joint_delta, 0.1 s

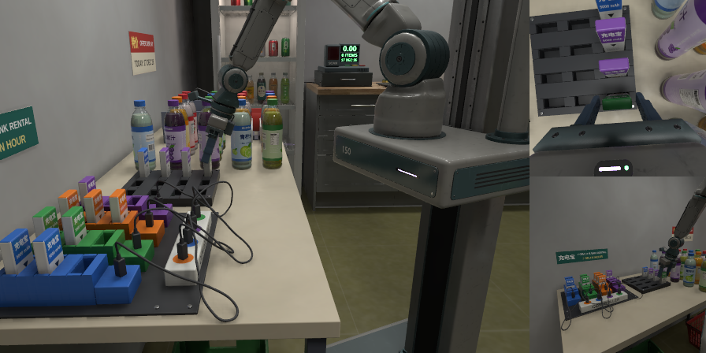R joints 71 46 25 115 -52 8 17, 421 -380 77, 32 -13 -94, -37 -93 0, 64. Torso joints 591. Base. Camera 707 685 357, -38 -87 -30, -92 40 0

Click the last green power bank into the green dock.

R500500500500500500500460 B500500500
